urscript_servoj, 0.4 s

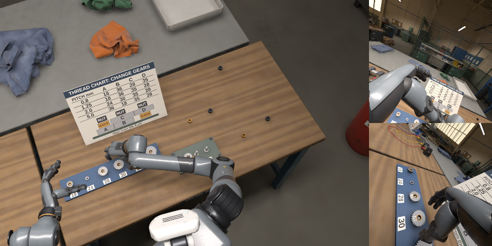R joints 22 36 -37 100 32 -58 16, 593 -134 945, 0 0 -100, 88 48 0, 65, tips 17 5 123, 27 87 125, 6 87 124, -13 40 67. L joints 23 61 5 127 -102 58 -103, 486 84 1364, 15 -88 -45, -99 -15 -4, 96, tips 17 13 122, 29 -106 124, 6 -107 125, -18 -107 121. Torso joints 798. Base. Camera -73 108 2581, 32 -32 -89, -69 -72 0
servoj([0.3820, 0.6312, -0.6517, 1.7518, 0.5641, -1.0207, 0.2796]) # right
rq_move(81) # right
set_thumb([0.017, 0.005, 0.123]) # right
set_index([0.027, 0.087, 0.125]) # right
set_middle([0.006, 0.087, 0.124]) # right
set_ring([-0.013, 0.040, 0.067]) # right
servoj([0.4079, 1.0638, 0.0823, 2.2177, -1.7886, 1.0091, -1.8015]) # left
rq_move(0) # left
set_thumb([0.017, 0.013, 0.122]) # left
set_index([0.029, -0.106, 0.124]) # left
set_middle([0.006, -0.107, 0.125]) # left
set_ring([-0.018, -0.107, 0.121]) # left
set_torso([0.798])
set_base([0.000, 0.000, 0.0000])

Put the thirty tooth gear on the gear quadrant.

servoj([0.3735, 0.5680, -0.6987, 1.6342, 0.5087, -0.9261, 0.2717]) # right
set_thumb([0.017, 0.006, 0.123]) # right
set_index([0.027, 0.087, 0.124]) # right
set_middle([0.006, 0.088, 0.124]) # right
set_ring([-0.013, 0.040, 0.066]) # right
servoj([0.4087, 1.0636, 0.0814, 2.2171, -1.7888, 1.0091, -1.8017]) # left
set_base([0.000, 0.000, 0.0006])
